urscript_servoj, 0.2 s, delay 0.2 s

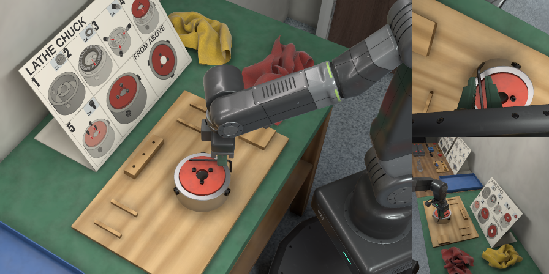R joints 18 15 97 0 67 7, 401 -178 88, 0 0 -100, 42 91 0, 14. Torso joints 347. Camera 715 489 1147, -23 -55 -80, -92 39 -1
servoj([0.3099, 0.2627, 1.6991, -0.0015, 1.1751, 0.1246])
rq_move(222)
set_torso([0.347])

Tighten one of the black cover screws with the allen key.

servoj([0.3062, 0.2413, 1.7564, -0.0012, 1.1413, 0.1279])
